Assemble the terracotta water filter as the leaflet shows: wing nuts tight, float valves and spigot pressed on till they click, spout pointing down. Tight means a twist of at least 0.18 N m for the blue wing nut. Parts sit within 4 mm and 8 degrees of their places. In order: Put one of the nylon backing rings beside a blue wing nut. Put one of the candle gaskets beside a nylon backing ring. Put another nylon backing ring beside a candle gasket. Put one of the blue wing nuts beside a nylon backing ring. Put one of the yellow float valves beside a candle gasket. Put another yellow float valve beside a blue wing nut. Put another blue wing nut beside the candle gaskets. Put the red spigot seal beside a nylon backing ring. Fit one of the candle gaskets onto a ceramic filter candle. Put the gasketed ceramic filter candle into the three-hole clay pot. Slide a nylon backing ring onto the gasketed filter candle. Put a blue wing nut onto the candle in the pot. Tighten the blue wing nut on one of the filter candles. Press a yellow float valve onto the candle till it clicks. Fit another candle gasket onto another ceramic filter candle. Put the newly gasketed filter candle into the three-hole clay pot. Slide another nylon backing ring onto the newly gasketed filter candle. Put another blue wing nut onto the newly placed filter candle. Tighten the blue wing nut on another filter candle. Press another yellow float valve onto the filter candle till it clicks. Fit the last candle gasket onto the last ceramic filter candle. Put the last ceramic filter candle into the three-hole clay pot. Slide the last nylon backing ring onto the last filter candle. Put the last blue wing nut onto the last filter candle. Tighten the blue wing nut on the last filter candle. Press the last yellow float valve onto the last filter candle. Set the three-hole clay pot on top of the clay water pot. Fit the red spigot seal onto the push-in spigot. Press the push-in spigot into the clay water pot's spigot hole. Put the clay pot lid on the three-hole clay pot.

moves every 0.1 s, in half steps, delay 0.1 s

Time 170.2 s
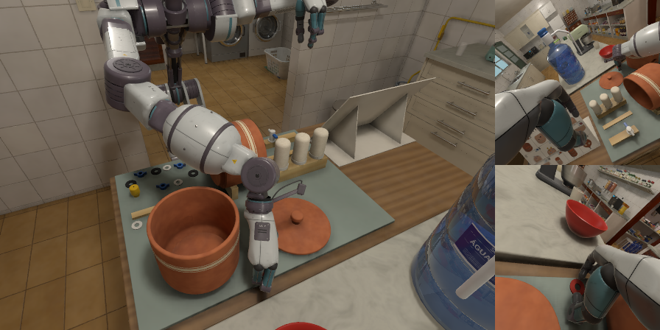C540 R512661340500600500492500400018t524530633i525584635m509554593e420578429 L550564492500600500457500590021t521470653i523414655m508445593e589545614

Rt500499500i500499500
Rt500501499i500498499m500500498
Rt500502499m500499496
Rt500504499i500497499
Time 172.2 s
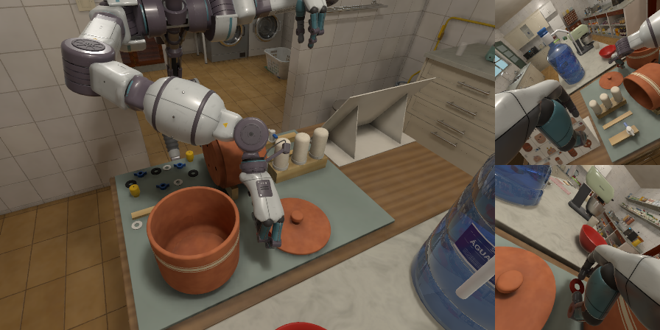C540 R510644356491599489530492405017t524532634i526583636m509555582e399563422 L550564492500600500457500590021t521470653i523414655m508445593e589545614

R465470554500458504500e418468492
R462466553500458504500e416468495
R453466553500460504500e410470499
R446466554501460503500e403472503
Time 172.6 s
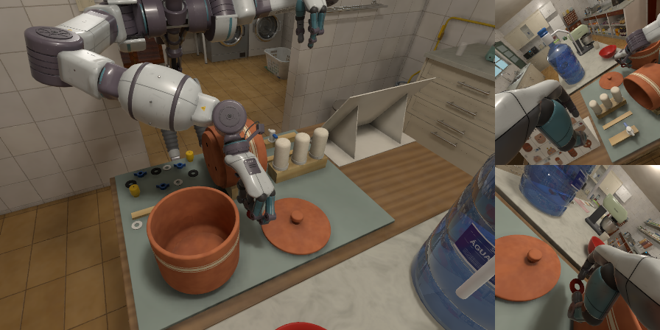C540 R503637367491598484557492418017t524532634i526583636m509555581e383557421 L550564492500600500457500590021t521470653i523414655m508445593e589545614

R431470556504462502500e395476507
R419476559506464501500e390480512
R410488559507474499500e383492518
R406504557509486495500e388502522
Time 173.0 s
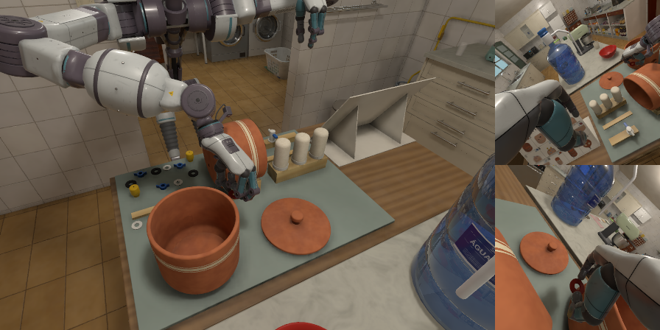C540 R490631379494598482576493436017t524532634i526583636m509555581e362551422 L550564492500600500457500590021t521470653i523414655m508445593e589545614

R407522556512496494500e390514525
R411534557514502493500e400520528
R423548565516508494500e419528526
R435548571516510494500e431528525
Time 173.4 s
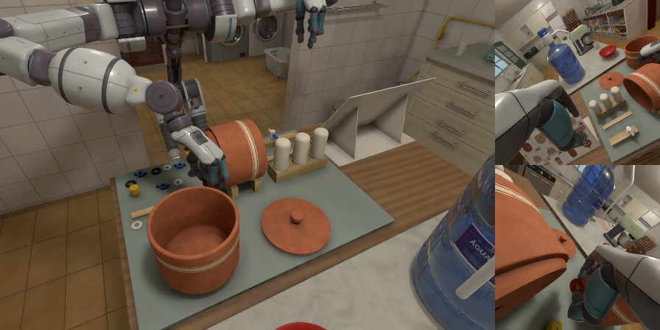C540 R472634391498599488580494440017t524532634i526583636m509555581e340554427 L550564492500600500457500590021t521470653i523414655m508445593e589545614

R452556581514510498500e449530518
R467558584512508499500e470534512
R484556570509506500500e487528505
R490562549507504503500
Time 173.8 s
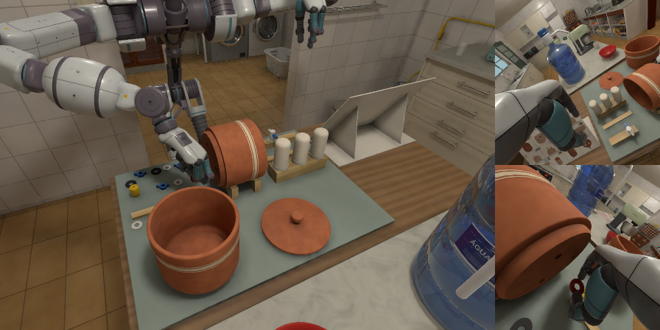C540 R461645407501600497575497434017t524532634i526583636m509555581e329560431 L550564492500600500457500590021t521470653i523414655m508445593e589545614

R499558526
R500548509
R499528502
hold
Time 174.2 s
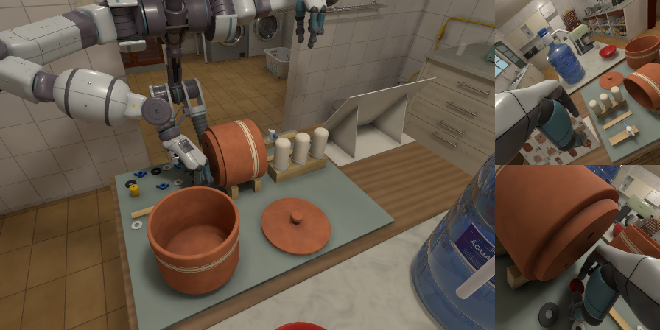C540 R460656414500600500574500433017t524532634i526583636m509555581e330566430 L550564492500600500457500590021t521470653i523414655m508445593e589545614

hold
hold
hold
R501504498
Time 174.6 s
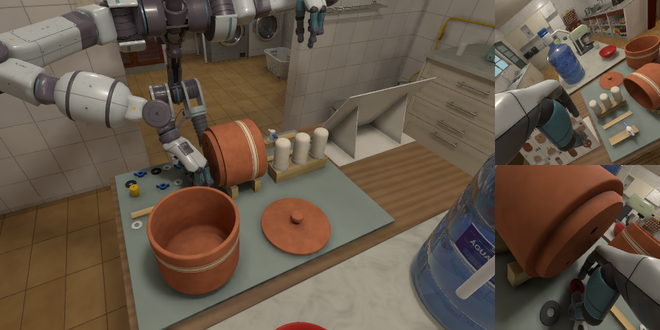C540 R460657414500600500574500433017t524532634i526583636m509555581e330567431 L550564492500600500457500590021t521470653i523414655m508445593e589545614

R501508498
R500512500
R500510500
R500508500
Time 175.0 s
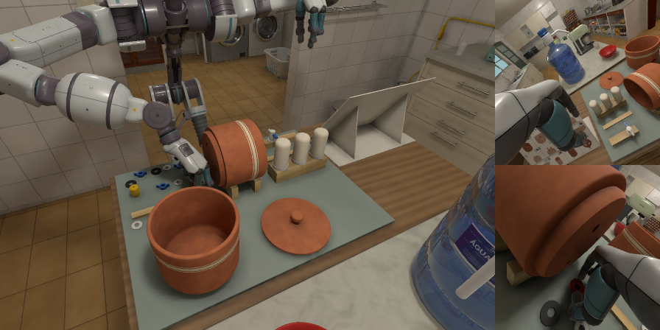C540 R460659414500600500574500433017t524532634i526583636m509555581e330568430 L550564492500600500457500590021t521470653i523414655m508445593e589545614

R500506500
R500506500
R500506500
R500506500
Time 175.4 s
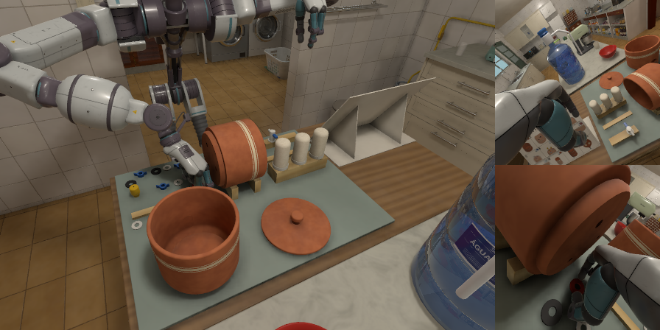C540 R460660414500600500574500433017t524532634i526583636m509555581e330569430 L550564492500600500457500590021t521470653i523414655m508445593e589545614

R500508500
R500500500
hold
hold
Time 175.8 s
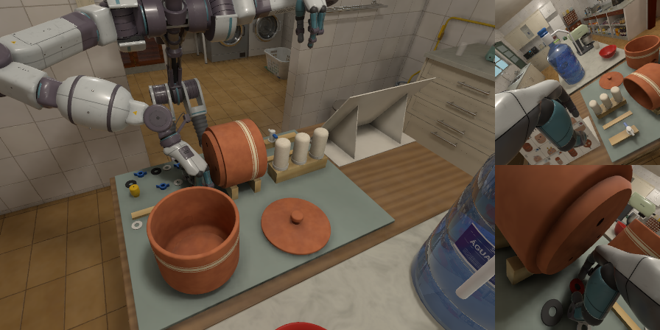C540 R460660414500600500574500433017t524532634i526583635m509555581e330569430 L550564492500600500457500590021t521470653i523414655m508445593e589545614

hold
hold
hold
Rt501502499
Rt500501499i500498499
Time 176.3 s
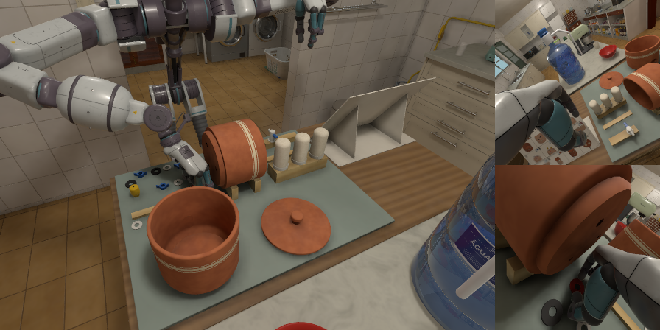C540 R460660414500600500574500433017t524532634i526583636m509555581e330569430 L550564492500600500457500590021t521470653i523414655m508445593e589545614

Rt500499500i500501500
hold
hold
Rt500498500i500502500
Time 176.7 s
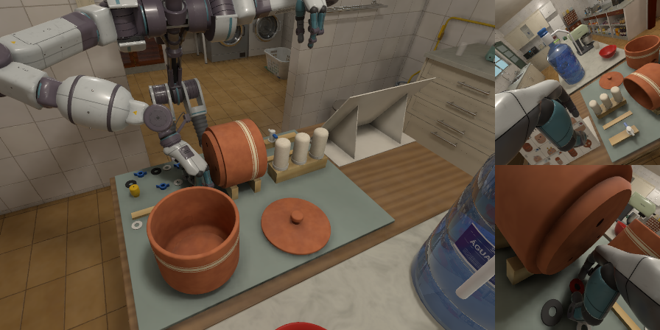C540 R460660414500600500574500433018t525531634i526583635m509555581e330569430 L550564492500600500457500590021t521470653i523414655m508445593e589545614

Rt500496500i499505500m500499505
Rt500494500i499507500m500500507
Rt500496500m500500508
Rm500500507
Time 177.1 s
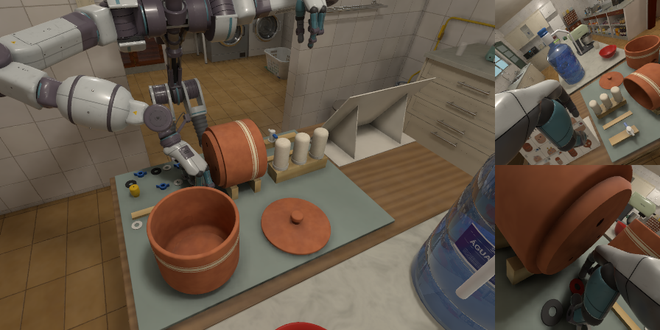C540 R460661414500600500574500433025t525526634i525589636m509555587e330569430 L550564492500600500457500590021t521470653i523414655m508445593e589545614

hold
hold
Rm500500501
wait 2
R499488502
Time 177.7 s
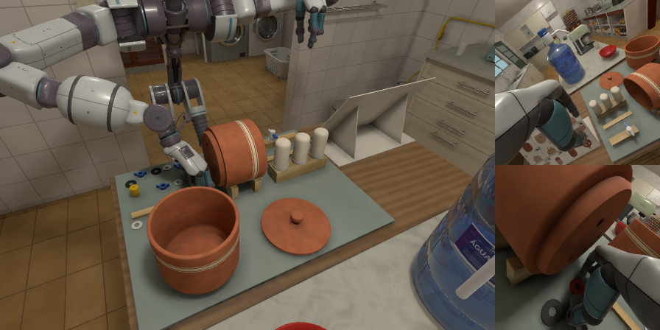C540 R460660414500600500574500433027t524525634i525591636m509554592e330569430 L550564492500600500457500590021t521470653i523414655m508445593e589545614

R499474502
R500460500
R500454500
R500458500
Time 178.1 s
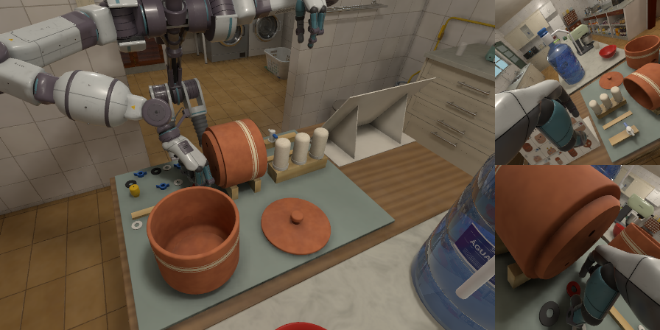C540 R460655414500600500574500433027t524525634i525591636m509554592e329567431 L550564492500600500457500590021t521470653i523414655m508445593e589545614

R500466500e493476501
R500480500
hold
hold
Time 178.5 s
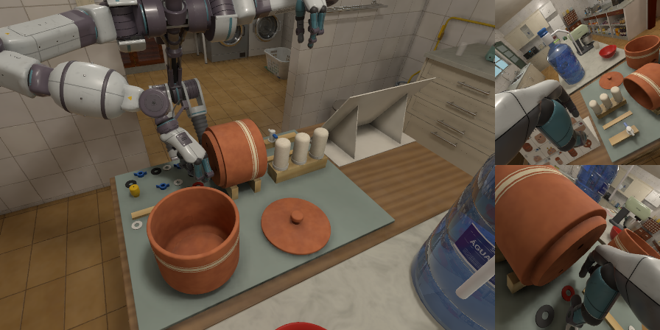C540 R460649414500600500574500433027t524525634i525591636m509554592e328563431 L550564492500600500457500590021t521470653i523414655m508445593e589545614

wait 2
R503500499
R504500500 L504500502 B500499500
R506500501 L506500501 B499497500
R506500501 L508500502 B499496500
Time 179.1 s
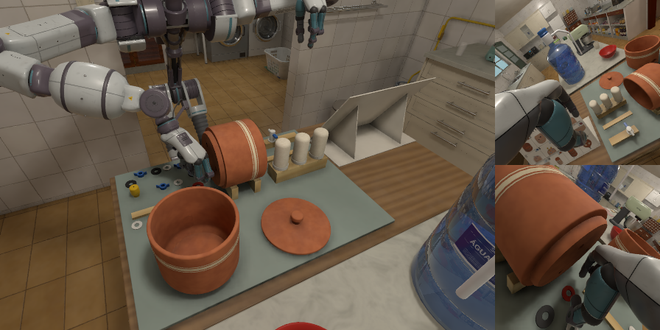C540 R460649414500600500574500433027t524525634i525591636m509554592e329563431 L550564492500600500457500590021t521470653i523414655m508445593e589545614

R508498502 L508500502 B499495500
R510498502 L510498502 B499494500
R514500502 L514500502 B498493500
R516502503 L516500503 B498492500
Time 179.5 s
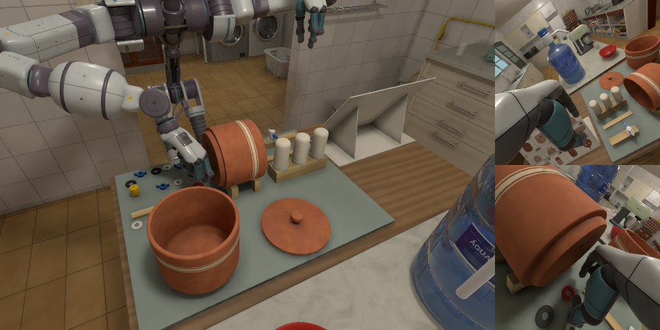C540 R460649414500600500574500433027t524525634i525591636m509554592e329563430 L550564492500600500457500590021t521470653i523414655m508445593e586546615

R518500504 L516500503 B497491500
R520500505 L518500504 B497490500
R522500504 L521500503 B497490500
R522500504 L524500505 B497489500
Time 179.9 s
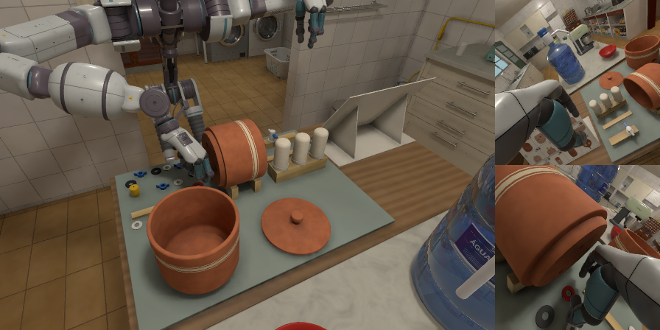C540 R460649414499600500574500433027t524525634i525591636m509554592e328564428 L550564492500600500457500590021t521470653i523414655m508445593e582548616

R527500504 L527500504 B497488500
R528500507e525494490 L528500507 B497486500
R528500507 L526500506 B497486500
R529500505 L529500505 B496485500
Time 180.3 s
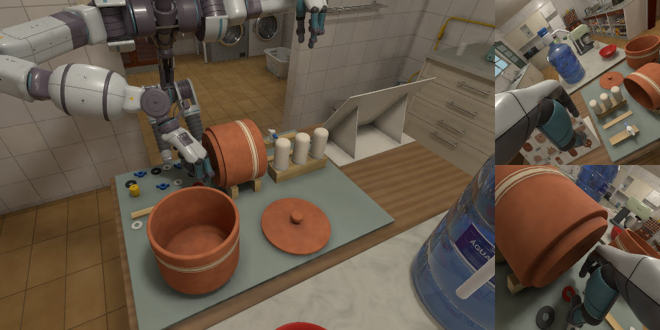C540 R461649414499600500574500433027t524525634i525591636m509554592e329564425 L550564492500600500457500590021t521470653i523414655m508445593e577550618

R531500506 L531500506 B496485500
R532500507 L532500507 B496484500
R532500507 L532500507 B496484500
R534500507 L534500507 B495483500
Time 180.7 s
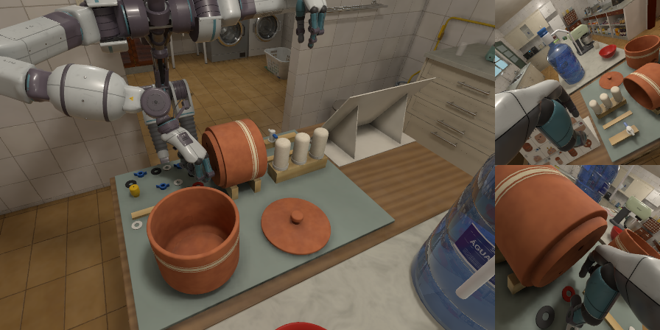C540 R460649414499600500574500433027t524525634i525591636m509554592e329564421 L550564492500600500457500590021t521470653i523414655m508445593e570552619

R534498507e533496491 L534500507 B495483500
R534498507 L534500507 B495482500
R537498506 L534500507 B496482499
R537502506501500498500 L534500507 B496482500
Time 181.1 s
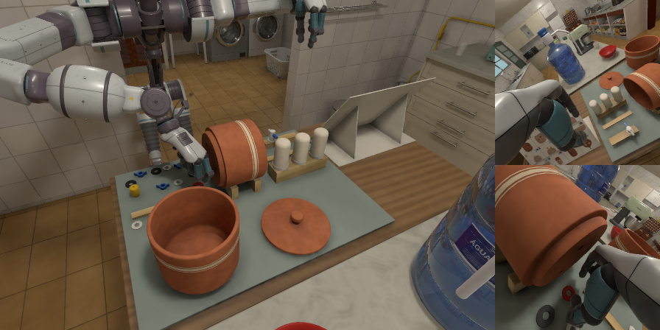C540 R460648414500600500574500433027t524525634i525591636m509554592e329564418 L550564492500600500457500590021t521470653i523414655m508445593e562554620

R537502506 L535500506 B496483500
R535500506 L537500506 B495483500
R536500508e538496494 L536500508 B495483500
R535500510 L535500510 B495483500
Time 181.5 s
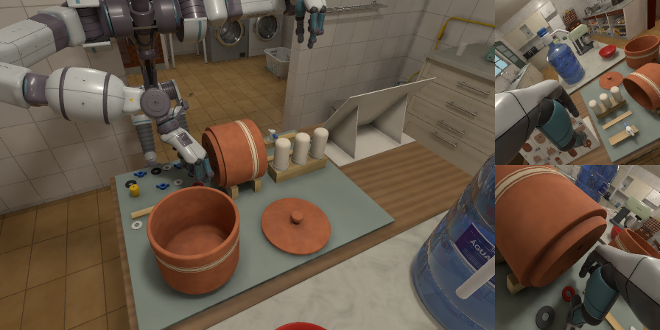C540 R460649414500600500574500433027t524525634i525591636m509554592e329566416 L550564492500600500457500590021t521470653i523414655m508445593e554555621

R533500509 L534500507 B496483500
R533498505 L535500506 B496483499
R533500505 L533500505 B496483500
R532502506 L531500506 B496484500
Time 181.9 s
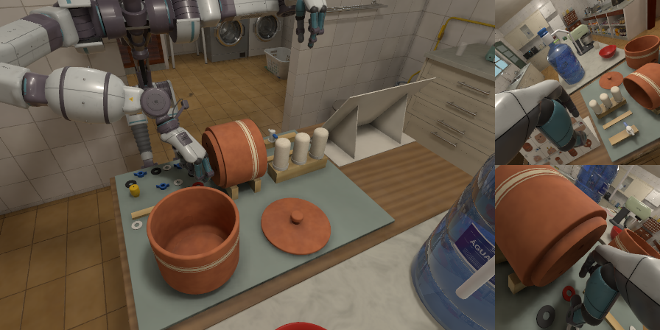C540 R460649414500600500574500433027t524525634i525591636m509554592e329566413 L550564492500600500457500590021t521470653i523414655m508445593e547557621

R532500506 L530500507 B496485500
R531498506 L530500507 B496485500
R528500507e527496499 L531500506 B496486500
R526500506 L526500506 B496487500
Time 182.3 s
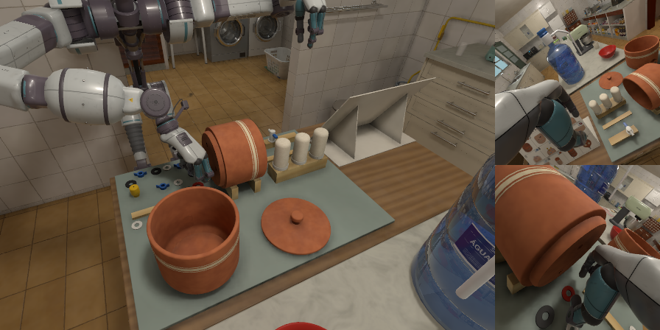C540 R460649414500600500574500433027t524525634i525591636m509554592e329567412 L550564492500600500457500590021t521470653i523414655m508445593e540557620

R524500505 L524500505 B497488500
R523502507 L524502505 B497488500
R522500504 L522500504 B497489500
R521500503 L519500502 B497490500
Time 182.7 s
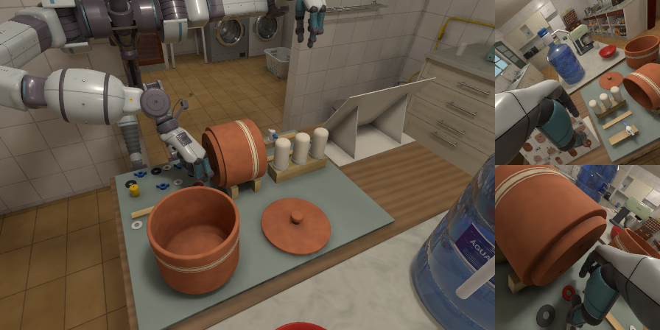C540 R460649414500600500574500433027t524525634i525591636m509554592e329567411 L550564493500600500457500590021t521470653i523414655m508445593e534557620

R518500504 L518500504 B498491500
R516500503 L516500503 B498492500
R514500502 L514500502 B498493500
R513500502 L513500502 B498494500
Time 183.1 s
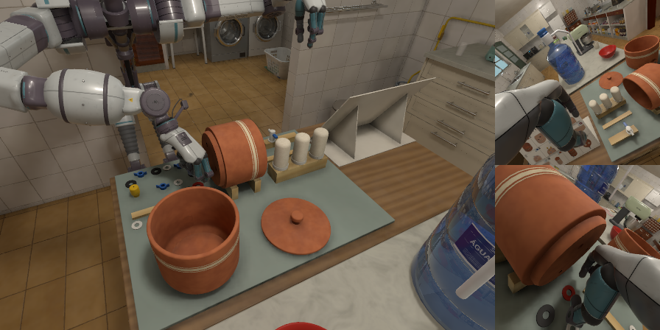C540 R460649414500600500574500433027t524525634i525591636m509554592e329567410 L549564493500600500457500590021t521470653i523414655m508445593e530558620

R510500502 L510500502 B499496500
R506500501 L505500503 B499497500
R504500500 L504500502 B500498500
L504502500
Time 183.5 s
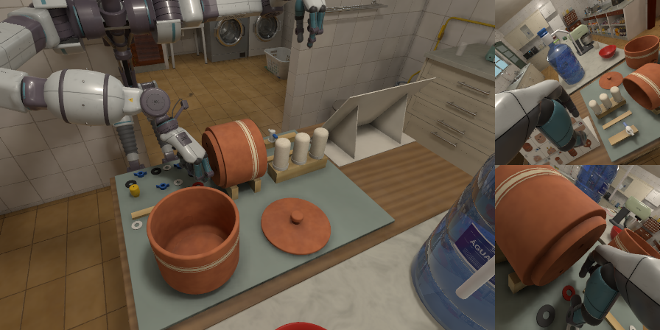C540 R460649414500600500574500433027t524525634i525591636m509554592e329568410 L549564493500600500457500590021t521470653i523414655m508445593e529558620

R502500501
Re503492499
hold
L499498502
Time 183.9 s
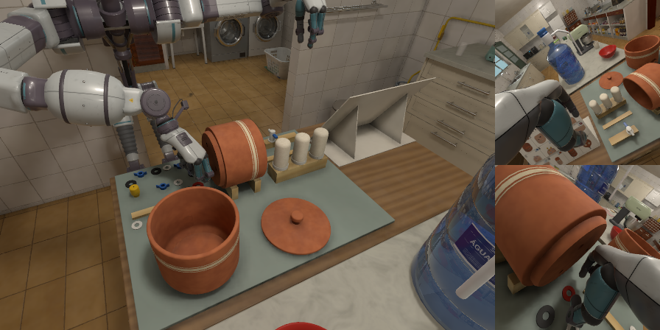C540 R460649414500600500574500433027t524525634i525591636m509554592e329567410 L550564492500600500457500590021t521470653i523414655m508445593e528558619

R500500500500498500500
R498500499
hold
hold
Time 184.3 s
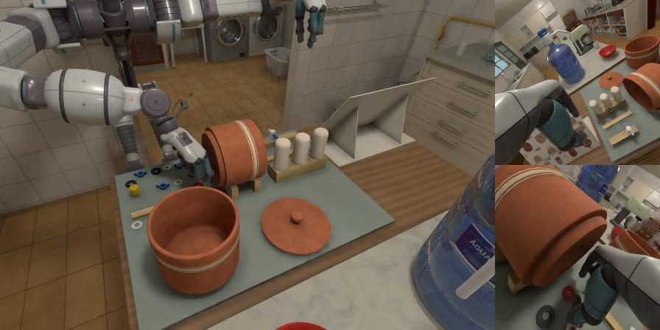C540 R460649414500600500575500434027t524525634i525591636m509554592e329567410 L550564493500600500457500590021t521470653i523414655m508445593e528558619

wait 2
Lt500505501i500493501m500499505
Lt500519502i500479502m499495526
Lt500532501i502470501m498468552
Lt500534499i504466497m498439555
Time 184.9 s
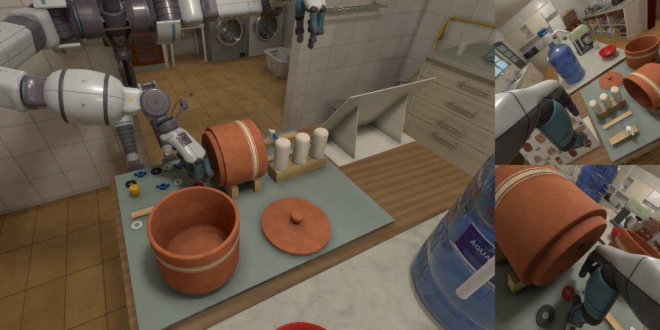C540 R460649414500600500575500434027t524525634i525591636m509554592e329567410 L550564493500600500457500590030t521476654i523406656m508445600e528558619

Lt500526497i506477497m499430535
Lt500515497i506487497m500460511
Lm500478500
Lm500492499
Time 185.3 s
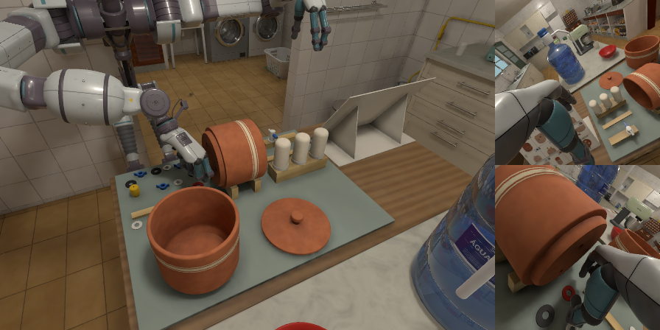C540 R460649414500600500575500434027t524525634i525591636m509554592e329567410 L550564493500600500457500590117t521511653i528372654m506378656e528558619

R499500502500502500500t500499500i500501500 L500502496t500498501i500501500m500501499
R496498505501510498500 L494514480496496505500t500494502i500503500m500509500
R492498512502520496500 L488528461493492510500t500491502i500506500m500511500
R488498516503530495500 L482544440490486513500t500489501i500505499m500510500
